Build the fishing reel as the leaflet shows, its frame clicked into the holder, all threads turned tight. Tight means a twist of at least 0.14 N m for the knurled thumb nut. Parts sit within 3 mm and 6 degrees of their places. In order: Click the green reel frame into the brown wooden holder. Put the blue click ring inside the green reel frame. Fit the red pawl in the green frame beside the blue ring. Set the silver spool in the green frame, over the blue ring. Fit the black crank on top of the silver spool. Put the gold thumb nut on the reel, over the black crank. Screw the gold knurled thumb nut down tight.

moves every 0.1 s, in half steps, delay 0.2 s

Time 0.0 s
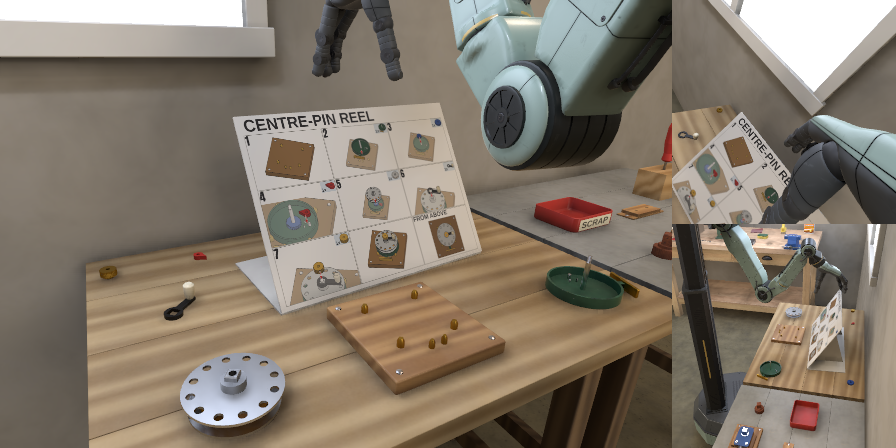C521 R510506429500600500423500564115t519487648i527625649m505626650r484626645e554514361

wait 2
Ri501500500m501500500r500488501
Ri502500500m502500500r500451492
Ri503500500m502500500r502431465
Rm502500500r503444438
Rr504475447
hold
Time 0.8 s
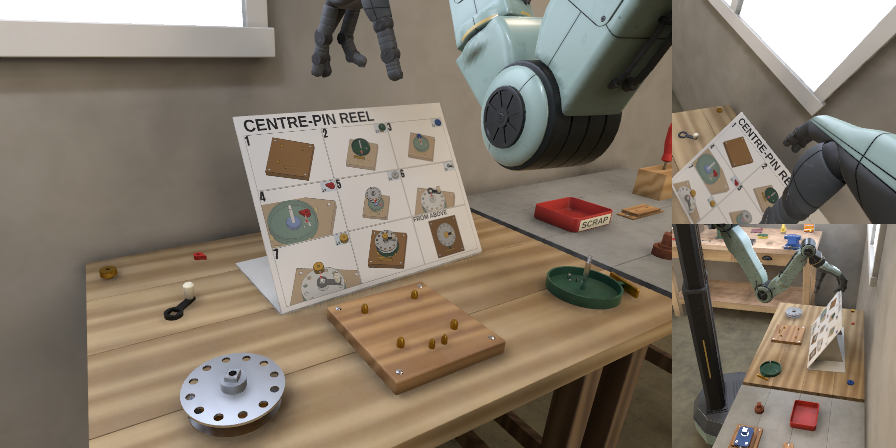C521 R510506429500600500423500564115t519487647i530625649m507626650r486553607e554514361

Rr500500492
hold
R514500499
R535498498
R563502503500504500500
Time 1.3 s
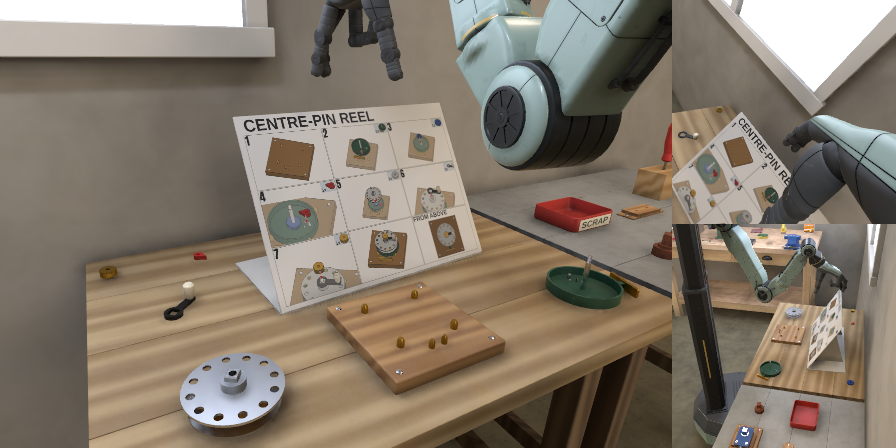C521 R511506429500600500423500563115t519487647i530625649m508626650r487548580e554514361

R588506513500506500500
R601514522500508500500
R603522529500512500500
R600530526498512499500
R597534521498512499500
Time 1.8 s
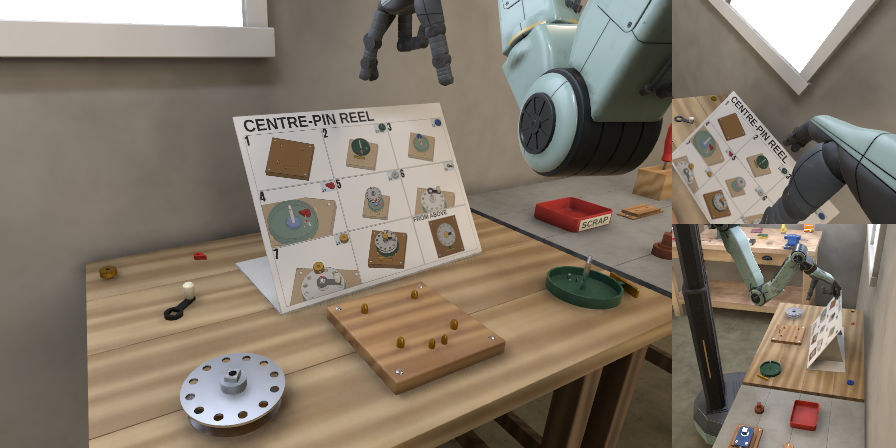C521 R535509434499600500427499569115t519487647i530625649m508626650r487548580e565516359

R596542512501512498500
R595550501501512498500
R588556488500514497500
R584560477500514497500
R578564466501512498500
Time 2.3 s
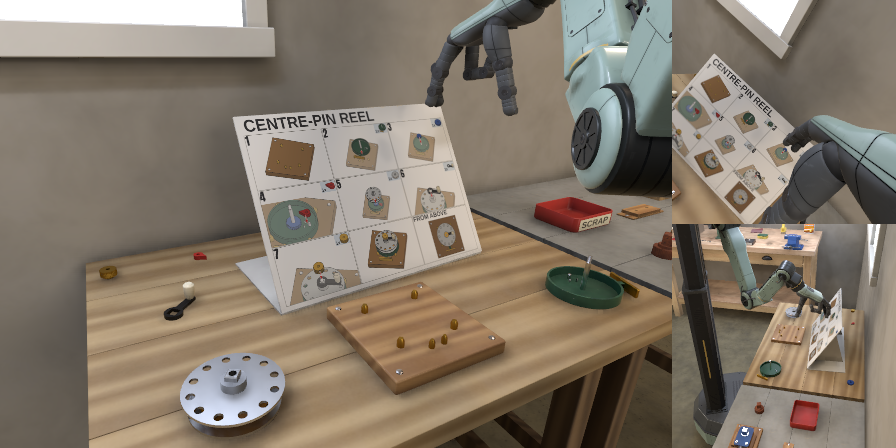C521 R562521436499600500436500577115t519487647i530625649m508626650r487548580e575519351

R571566458501512498500
R568568453500512497500
R563568449498512499500
R561572449498512499500
R558574449500512497500
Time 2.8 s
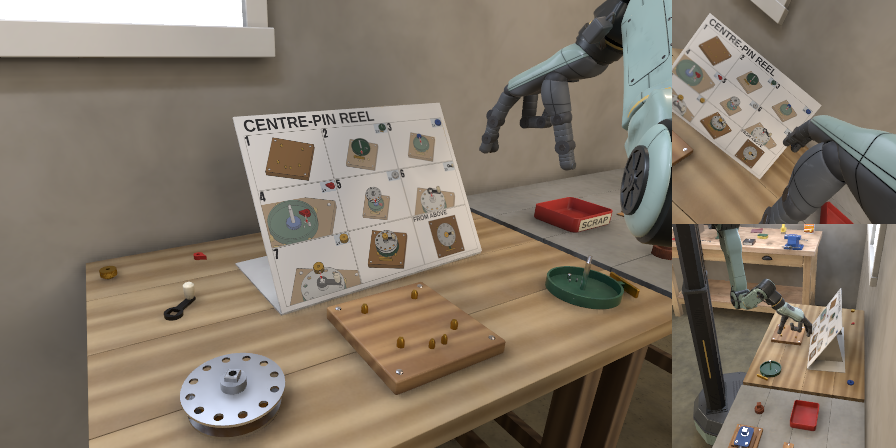C521 R582540424499600500446500584115t519487647i530625649m508626650r487548580e575524331

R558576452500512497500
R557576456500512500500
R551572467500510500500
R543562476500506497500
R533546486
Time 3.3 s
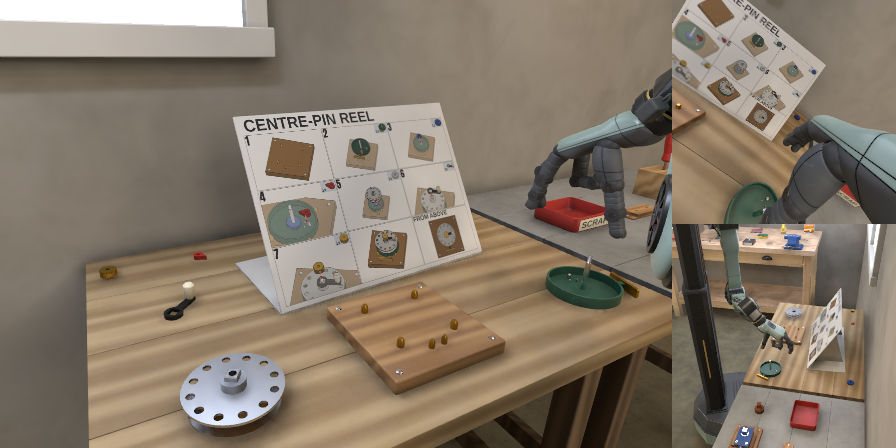C521 R597559412499600500455499589115t519487647i530625649m508626650r487548580e571526319

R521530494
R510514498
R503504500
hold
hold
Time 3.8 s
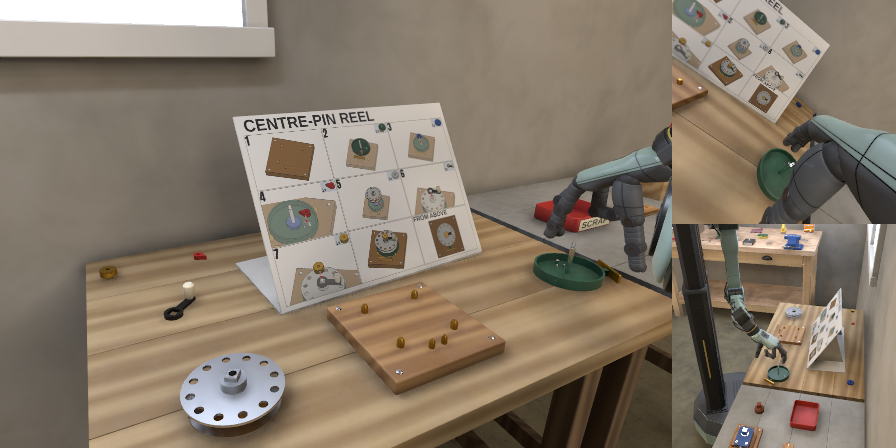C521 R604569410500600500456500590115t519487647i530625649m508626650r487548580e570526317

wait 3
R500498518500504500500
R501496537500508500500
R502498548500512500500
R501500552500514500500
R500500541500510500500
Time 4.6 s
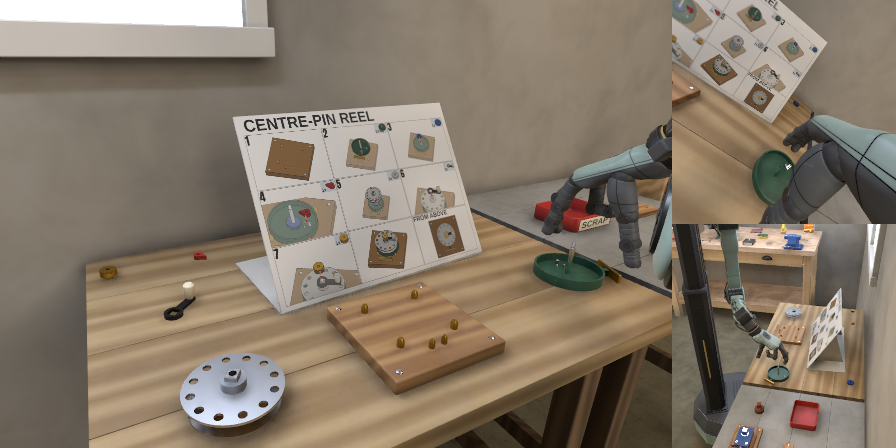C521 R604568415500600500460500592115t519487647i530625649m508626650r487548580e573526321

R501500524
R499500510
hold
R500500500
hold
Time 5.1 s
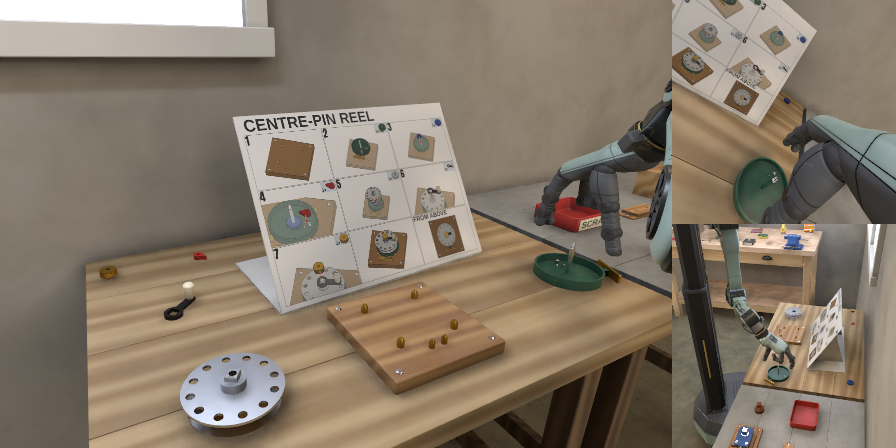C521 R604568423500600499465501594115t519487647i530625649m508626650r487548580e575525324

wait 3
R500524500
R500550500
R500558500
R500556500
R498546499
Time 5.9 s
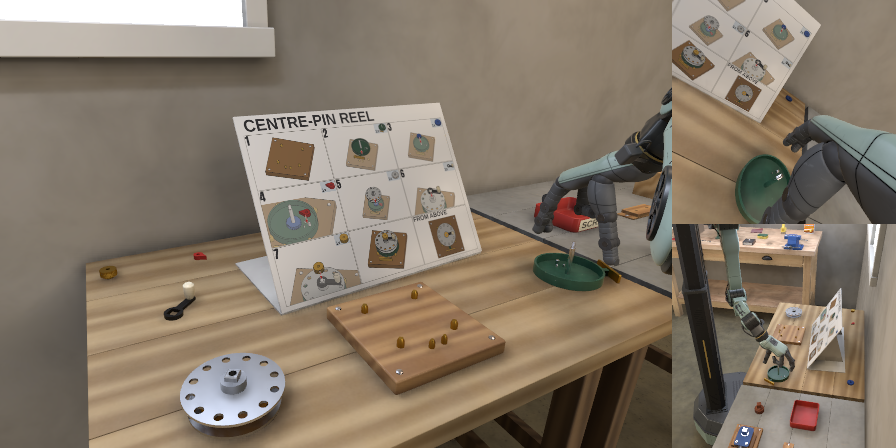C521 R604574423500600500465500594115t519487647i530625649m508626650r487548580e574525324

R498532499
R500516500
R500504500
hold
hold
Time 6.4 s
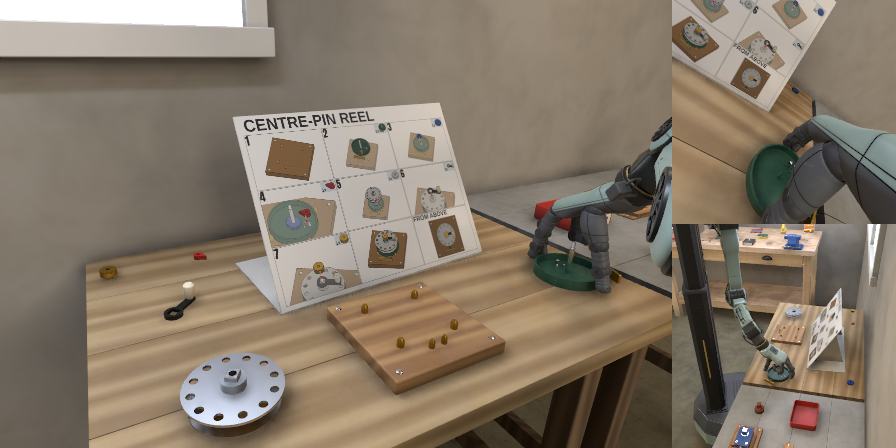C521 R604585423500600500465500594115t519487647i530625649m508626650r487548580e574525323

Rt500503501i500494501m500497500
Rt500505501i500493501m500495500
Ri500494500m500495500
Rt500504500i500496500m500495500
Rt500504500i500501500m500495500
Rt500501500m500495500
Rt500502501i500499500m500499500
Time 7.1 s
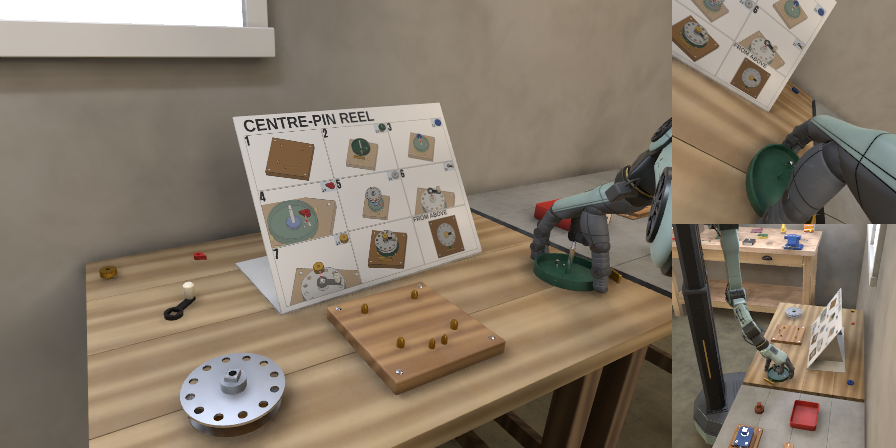C521 R604585423500600500465500594108t520492648i530617650m508620650r487548580e574525323

Rt500520502i500489501m500492500r500500498
Rt501539502i499481502m500483500r500500496
Rt502552498i499475502m500476499
R500496500t502549498m500475499r500500496
R500490500t502549497i498474501m500475498r500500497
